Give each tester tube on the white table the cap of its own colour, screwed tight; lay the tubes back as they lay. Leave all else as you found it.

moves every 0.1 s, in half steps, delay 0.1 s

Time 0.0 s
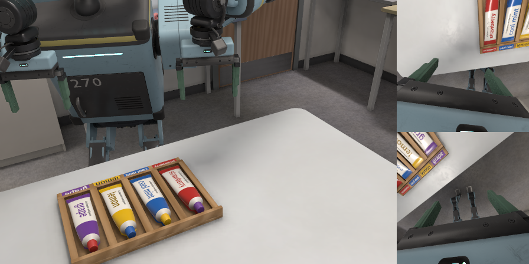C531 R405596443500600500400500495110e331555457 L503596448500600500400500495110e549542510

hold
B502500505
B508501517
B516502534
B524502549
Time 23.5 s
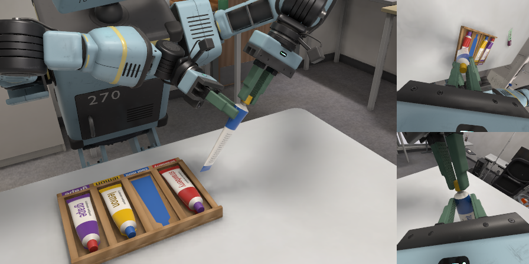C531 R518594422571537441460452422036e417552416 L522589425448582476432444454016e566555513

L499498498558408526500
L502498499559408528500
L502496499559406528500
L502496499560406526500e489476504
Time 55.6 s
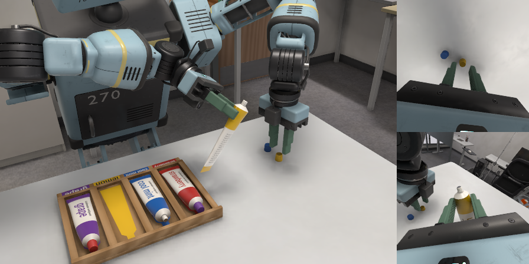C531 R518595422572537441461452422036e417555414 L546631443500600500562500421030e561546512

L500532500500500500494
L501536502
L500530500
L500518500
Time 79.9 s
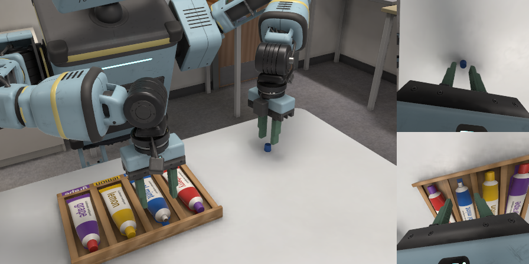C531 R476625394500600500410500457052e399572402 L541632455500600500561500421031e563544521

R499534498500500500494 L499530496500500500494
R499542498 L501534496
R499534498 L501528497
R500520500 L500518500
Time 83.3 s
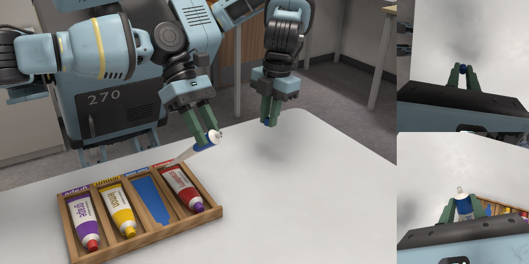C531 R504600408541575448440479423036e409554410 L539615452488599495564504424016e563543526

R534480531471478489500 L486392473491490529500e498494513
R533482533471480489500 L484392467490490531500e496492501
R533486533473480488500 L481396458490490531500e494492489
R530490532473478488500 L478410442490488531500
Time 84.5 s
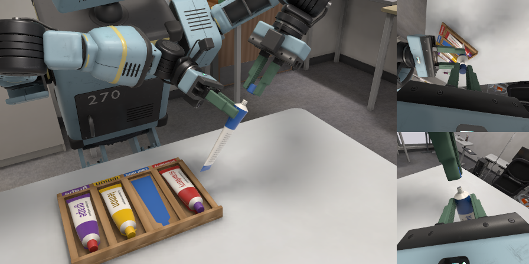C531 R518594423572537441461452422036e417552416 L525585427448582475570524433016e562544517

hold
R500498500
hold
R500498500498500501500
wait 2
L493506498
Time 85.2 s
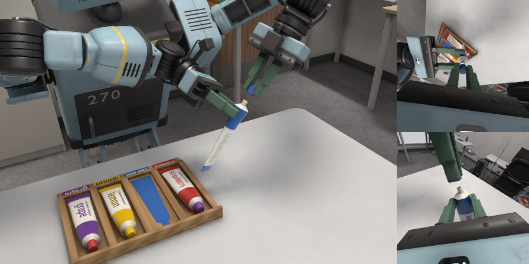C531 R518594422572537441461452422036e417552416 L525585427448582475570524433016e562544517

L488514496502502499500
L490516495
L492512496
L495510498
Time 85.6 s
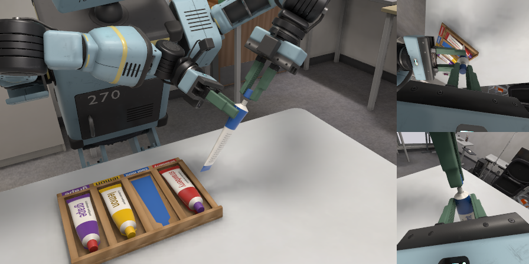C531 R518594422572537441461452422036e417552416 L524587426448582476570524433016e561544516

L496510499
L495510498
L495508498
hold
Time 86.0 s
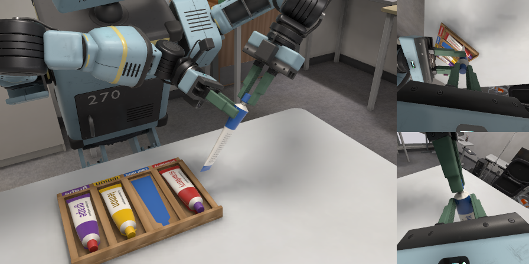C531 R519594423572537441461452422036e417552416 L522589426448582476570524433016e561545515

hold
L498502501
hold
L497502499495506498500
L497502499475538488500e514528497
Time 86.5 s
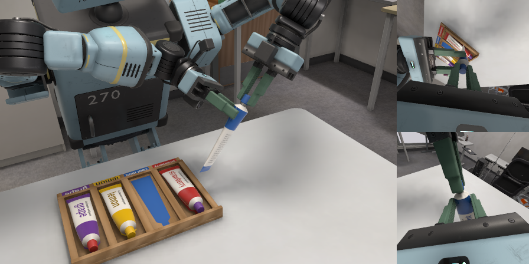C531 R518594422571538441461452422036e417552416 L522590426448582476570524433016e561545515

L498502501454572478500
L500504500445588475500
L498502501442592474500e515534495
L498504501440594472500
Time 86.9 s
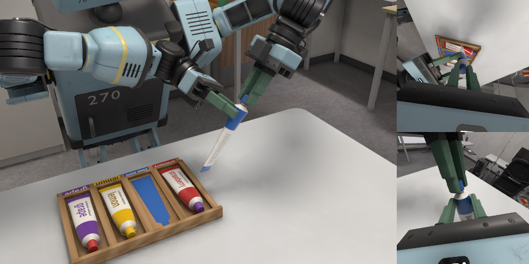C531 R518594422571537441461451422036e417552416 L522590425449583476536495407016e564550514

L498504501440596472500
L498504501441596472500
L498504501441594472500
L498504501441594472500
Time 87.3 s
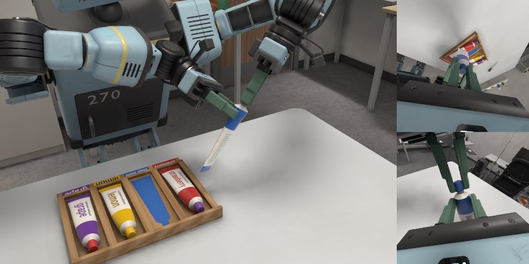C531 R518595423571538441461451422036e417552416 L522590425449583476465455418016e566556513

L498504501441594472500e508530493
L499504503444594473500
L499504503444592473500
L498504501444592473500
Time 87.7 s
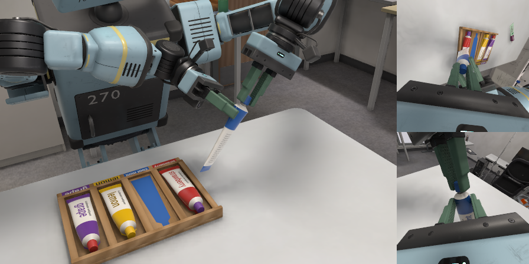C531 R518595423572538441461451422036e417552416 L522590425449583475419445483016e568561512

L498504501443594471500
L500504500441594472500
L501506502441594472500
L501506502441594472500
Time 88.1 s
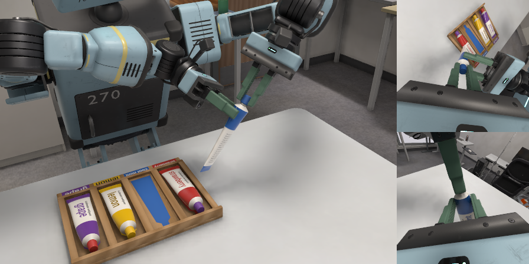C531 R518594423572538441461451422036e417552416 L522590425449582475424471558016e568564511

L501504502441594472500
L501504502443594469500e502522493
L501506502443594469500
L501506502441596472500
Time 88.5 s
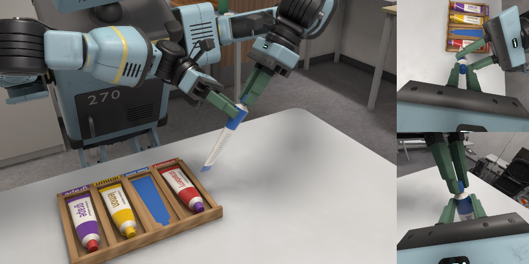C531 R519594423572538441461451422036e417552416 L522590425449582475479516596016e569568510

L501502502441594472500
L501506502441594470500e503524490
L501506502441594470500
L500506500441594472500
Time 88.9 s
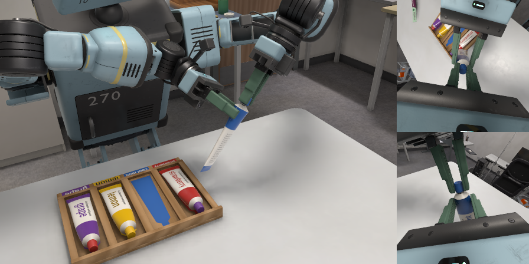C531 R519594423572538441461451422036e417552416 L522590425449582475548552571016e569572508

L501510502446592472500
L501504502459568478500
L501504502479536488510e501494504
Re501500502 L501504502510486503508e500470513
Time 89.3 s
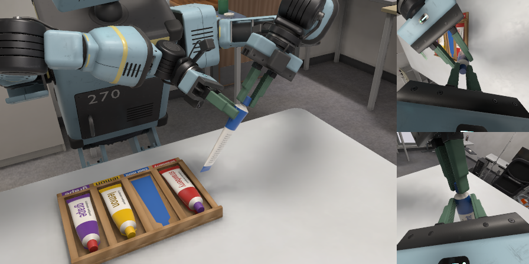C531 R519595423571538441461451422036e417552416 L522590425449582475584554508016e569575507

L500502500538440518500
L500498500553416524500
L500498500556410527500
L500498500556410527500
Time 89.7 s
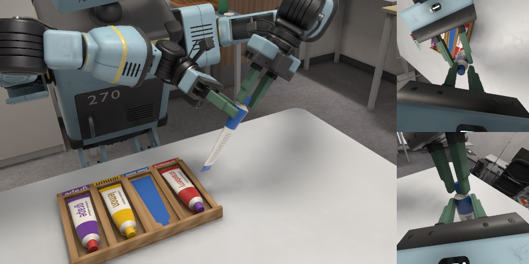C531 R519594422572537441461452422036e417552416 L522591425449582476570556544025e569569509

L501498502558410526500
L501498502558410526500e498484505
L500498500555410525500
L500498500555412525500
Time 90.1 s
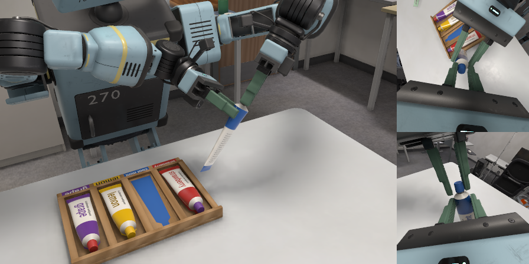C531 R518594422572537441461452422036e417552416 L522591426449582476511535593024e569565511

L500498500556412527500
L500500500556410527500
L500500500555412525500e497486503
L500500500541436520500
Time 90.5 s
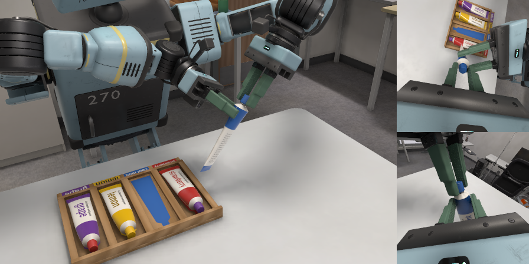C531 R518594422572537441461452422036e417552416 L522590426449583475447492584024e568560512

L500500500520466510484e501506497
L500500500490516495500
L500500500462562482500
L500500500446586474500
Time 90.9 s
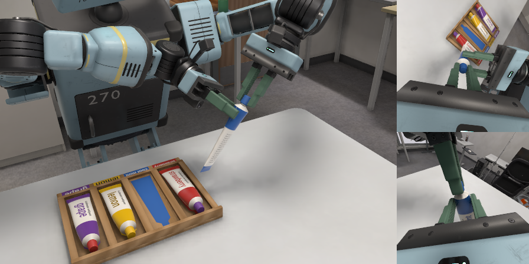C531 R518594422572537441461452422036e417552416 L522590425449583475430477567017e568561512

L499502503444590473500
L499502503444590473500
L498502501444590473500
L498500501445590475500e503524490
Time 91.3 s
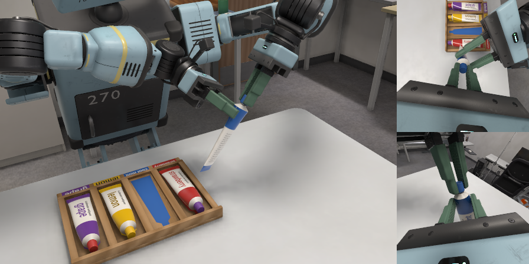C531 R518594423572537441461452422036e417552416 L522590425449583475485520597016e569564511

L499502503445590475500
L499502503444590473500
L499502503446590472500
L499502503446590472500
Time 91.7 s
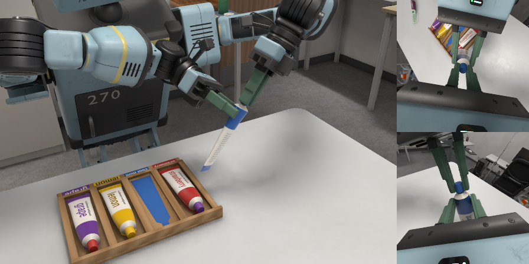C531 R519594423572538441461451422036e417552416 L522590425449582475550552569016e569569510

L499504503446588474500e502522493
L501504502459566480500
L501502504476538487500
L501502504492518494500
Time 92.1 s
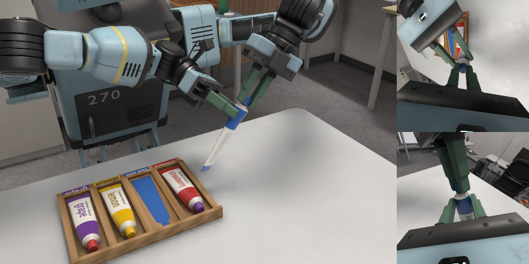C531 R519595423572538442462451421036e417552416 L522590425449582475584555507016e569572509

hold
hold
hold
L500500500500500500500
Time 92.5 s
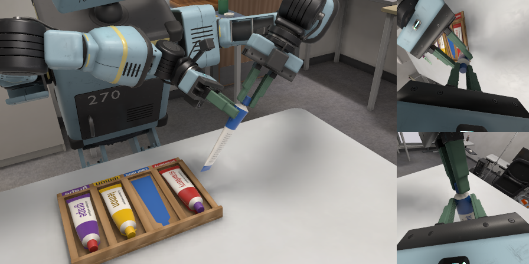C531 R519595423572538442462451421036e417552416 L522590425448582475585553497016e569572508

hold
hold
hold
L500500500500500500500
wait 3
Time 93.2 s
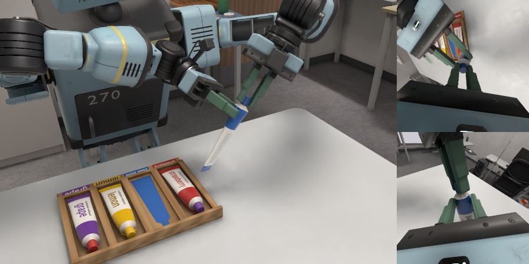C531 R519594423572537441461451422036e417552416 L522590425448582475585553496016e569573508

L501502504527462510510e498476507
L502504506550426521508
L499500504557410524500
L499502503558410526500
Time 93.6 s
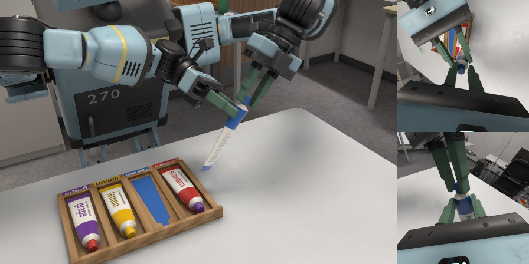C531 R518594422572537441461452422036e417551416 L522591426449582476574557537025e569569510

L500498500555412525500
L500500500555412525500
L499500498556410527500
L500500500556410527500e497488503
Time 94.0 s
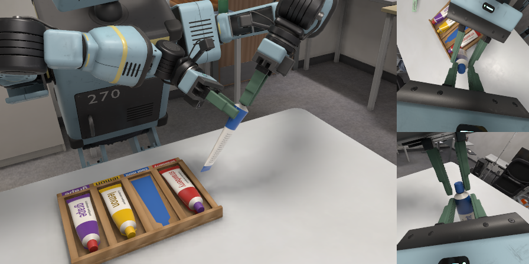C531 R519594422572537441461452422036e417551416 L522591426449583476520539590024e569564511

L500498500554414526500
L500500500554416526500e497488503
L500498500554414526500
L498500501555412525500e496482506
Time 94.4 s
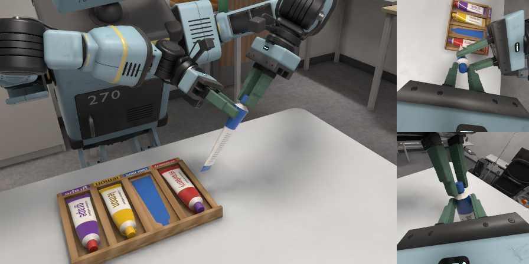C531 R518594423572537441461452422036e417552416 L522591426449582475455499589024e568561512

L498500501555412525500
L498500501556412527500
L500500500556412527500
L500500500556410527500e492480503
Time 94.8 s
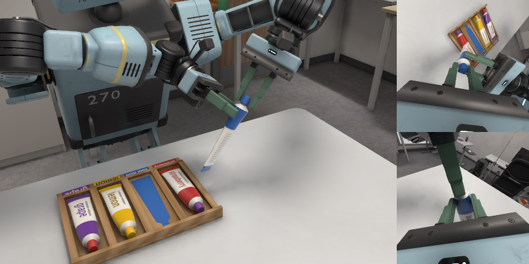C531 R518594422572537441461452422036e417552416 L522591426449582476416459536024e567556513

L500500500556410527500
L500500500556412527500
L500498500556412527500
L498498501555412525500
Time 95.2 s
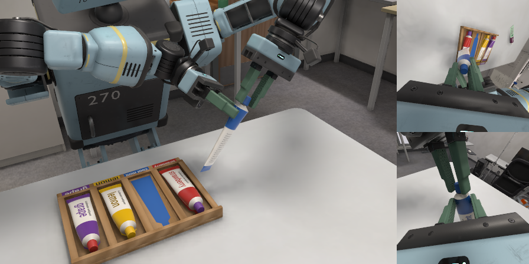C531 R519594423572537441461452422036e417552416 L522591426449582476428443460024e565552514

L498500501555412525500
L500500500556412527500
L500500500556412527500e487476500
L500500500553416524500e492484501
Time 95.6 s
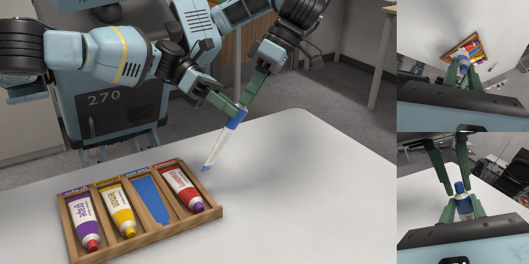C531 R518594422572537441461452422036e417552416 L522591426449582476483463409024e562545515

L500500500540436518500e498496501
L500500500523464511484e506510500
L500500500493512498500e518534496
L500500500464558483500
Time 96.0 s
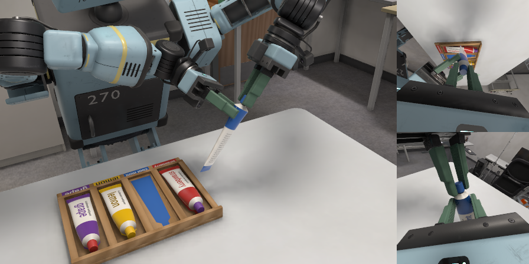C531 R518594423572537441461452422036e417552416 L522590425449582476522485404018e561544515

L501502502449582475500
L501500502444588473500e516534497
L499500503445588475500
L501502502445588475500
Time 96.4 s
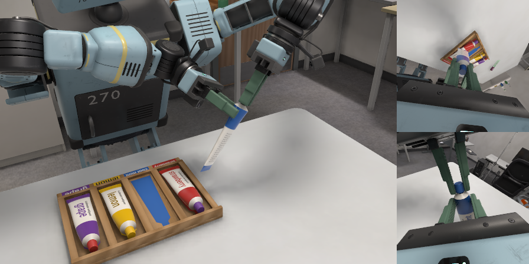C531 R518594423572537441461451422036e417552416 L522590425449583475462453421017e565552514

L501502502445590475500
L501502502446590472500
L501502502446588472500
L501502502446588474500
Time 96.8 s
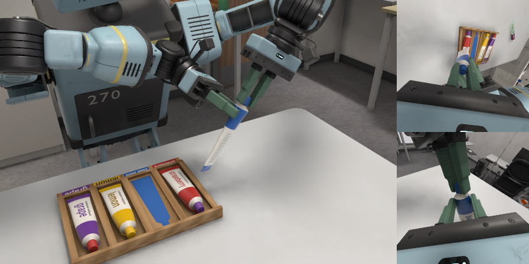C531 R519594423572538441461451422036e417552416 L522591425449583476418445484017e567557513

L501502504445588475500
L501502504445588475500
L501502502446590472500
L501502502446590472500
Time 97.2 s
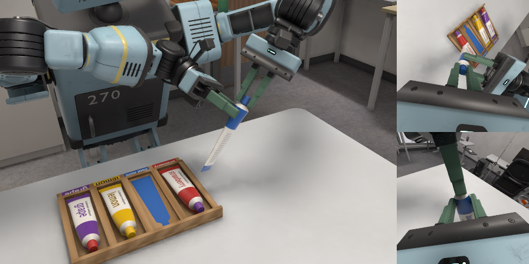C531 R519594423572538442462451422036e417552416 L521591425449582475424470557017e568561512

L503502501446588472500
L503502503446588472500
L503502503446588474500
L503502501446588474500e503524490
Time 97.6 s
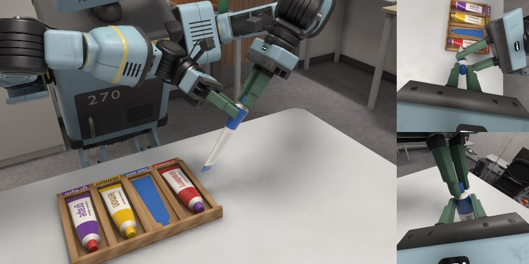C531 R519594423572538441461451422036e417552416 L521591425449582475475513596017e568564511

L503504501446588472500
L503504501444590473500
L503502503446590472500
L503502503446586472500
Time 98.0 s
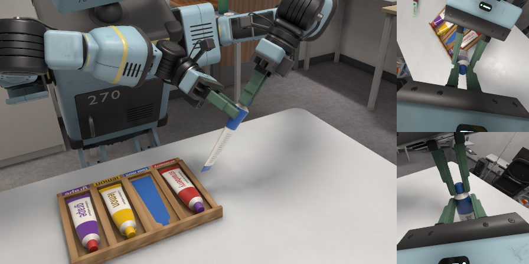C531 R519594423572538441461452422036e417552416 L521591425449582475541549577017e569569510

L503502501456570477500
L503502501469552483500
L503502501484530491500
L501502502494512496500
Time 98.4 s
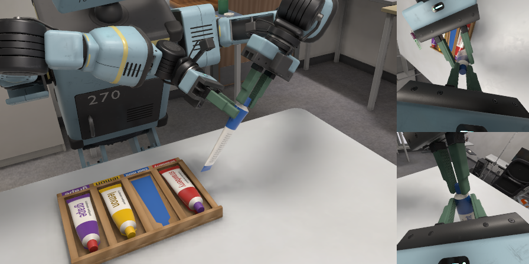C531 R519594423572537441461451422036e417552416 L521591425449582475575557534017e569571509

hold
hold
L500500500500500500500
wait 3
L501500502500500500514
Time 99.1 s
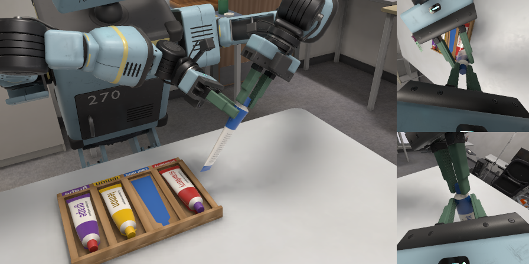C531 R519594423571537441461451422036e417552416 L521591425448582475575557532017e569571509

hold
hold
hold
L501498502
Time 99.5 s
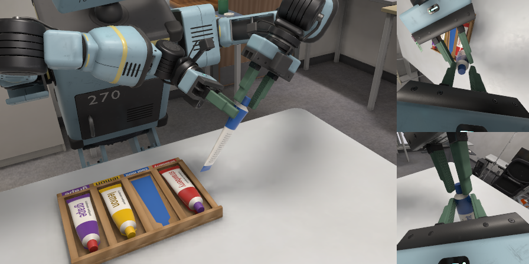C531 R518594422572537441461452422036e417552416 L521591425448582475575557532031e569571509

L510486505501502497500
L521468512
L531448517
R497500499503502501500 L539436520499500503500
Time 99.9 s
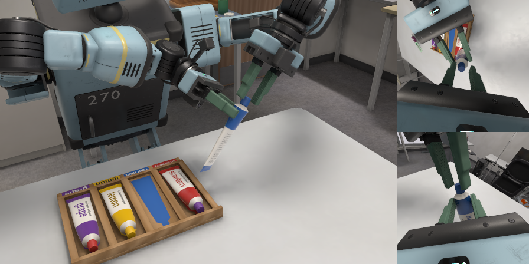C531 R518594422572537441461452422036e417552416 L524588426449583476576556532031e569569510

R487502488510508505500 L538440518
R479504476520516508500 L531454515496508499500
R472504468527520510500 L515474507477536489500
R469506466530522513500 L503492503464556483500e501510496
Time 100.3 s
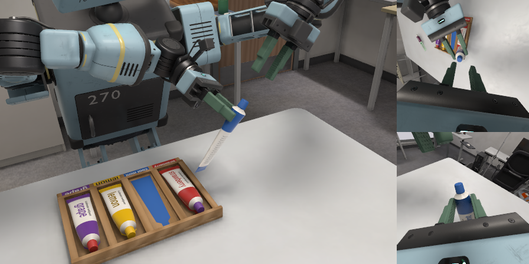C531 R516595420567544440457457421036e415551415 L531576430448582475577557529031e569565512

R467510467528522514500 L500500500475540488500e501516491
R466512469528522514500
R465514468530522513500
R463516466530524513500 L498502501500500500500
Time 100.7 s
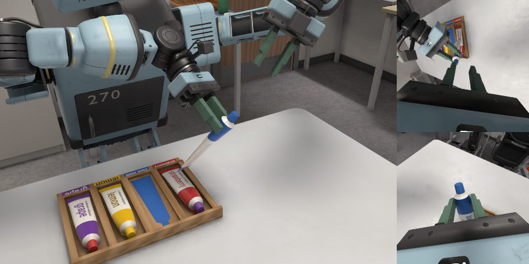C531 R509597413552563442448470420036e412552413 L532574430448582475585553498031e569567511

R462520469527522512500 L498500501
R462522469527522512500
R460526471530522513500
R458528472530522513500
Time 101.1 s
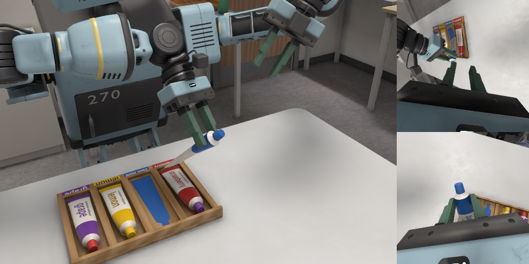C531 R501601406537579450437482425036e408554410 L532575430448582475585553498031e569567511

R457532473530522513500
R457534475530524513500 L500500500
R456536477528524514500
R457538479528522514500
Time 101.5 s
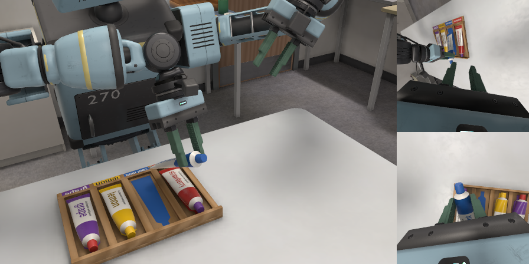C531 R492609400522591465426492433036e404559407 L532574430448582475585553498031e569567511

R455542480530522513500
R455544482530522513500
R456546484530522513500
R459548487528520514500
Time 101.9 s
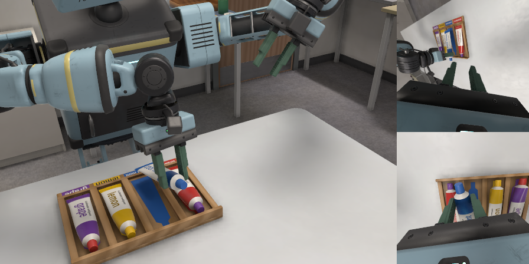C531 R483618396508598483416498445036e401566404 L532575430448582475585553498031e569567511

R469556490522516509500
R479558495515512505500
R490544497508506504500
R498526501
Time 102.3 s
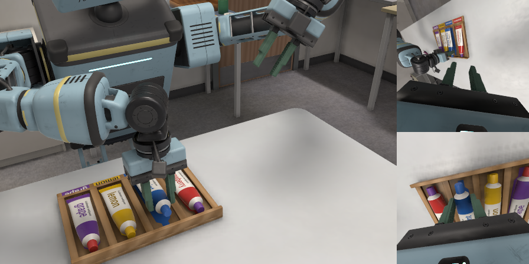C531 R476630393501600499410500456036e399574402 L532575430448582475585553498031e569567511

R501510502
R501504502500500500516
hold
hold
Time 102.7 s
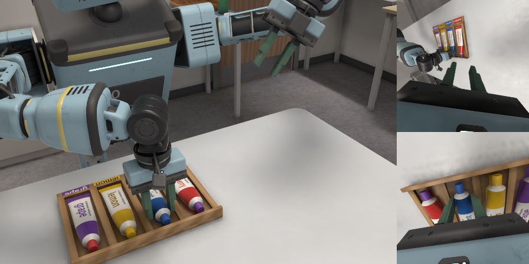C531 R476633393500600500410500456044e399576401 L532574430448582475585553498031e569567511

R500500500
hold
hold
R500484500
R503466501
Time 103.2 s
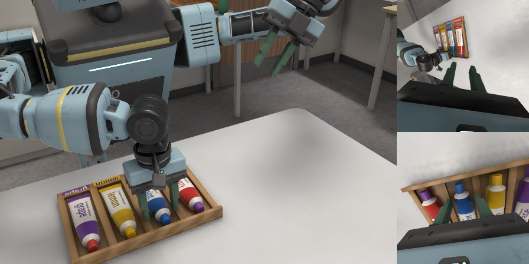C531 R476633393500600500410500456052e399576401 L532575430448582475585553498031e569567511

R520452510
R541452520
R562468531
R571492534
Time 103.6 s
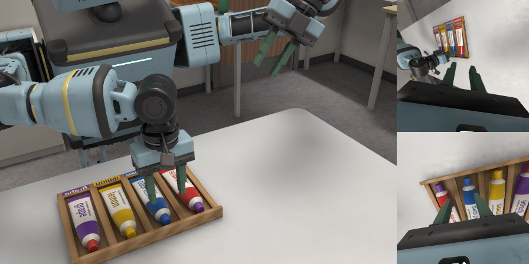C531 R481623396500600500410500456052e404572403 L532574430448582475585553498031e569567511

R556508527500502500500e553496524
R531512515e528502514
R512508504e510504505
R505504502
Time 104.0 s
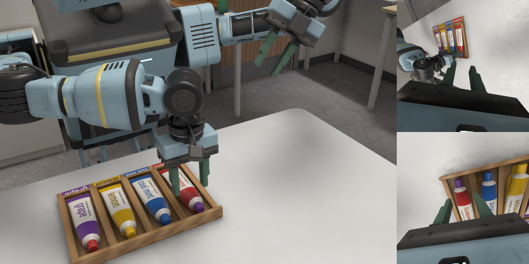C531 R492625401500600500410500457052e415571408 L532575431448582475585553498031e569567511

R503502501
hold
hold
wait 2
R500518500
